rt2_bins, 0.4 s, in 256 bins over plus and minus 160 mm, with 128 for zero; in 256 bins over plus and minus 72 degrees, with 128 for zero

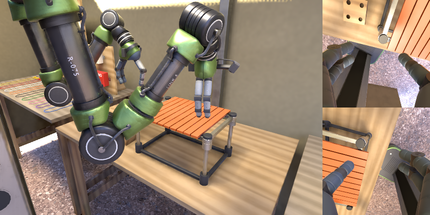R 421 -305 327, 7 -2 -100, -81 -59 -5, 73, tips 0 -46 145, 12 44 147, -12 44 147. L 379 63 328, 0 0 -100, 44 -90 0, 73, tips 0 46 146, 12 -44 147, -12 -44 147. Base. Camera -12 -695 557, 53 75 -38, 81 -58 -1

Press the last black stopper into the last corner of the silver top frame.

1 128 128 128 128 128 128 108 128 128 128 128 128 128 128 128 128 128 128 128 128 128 128 108 128 128 128 128 128 128 128 128 128 128 128 128
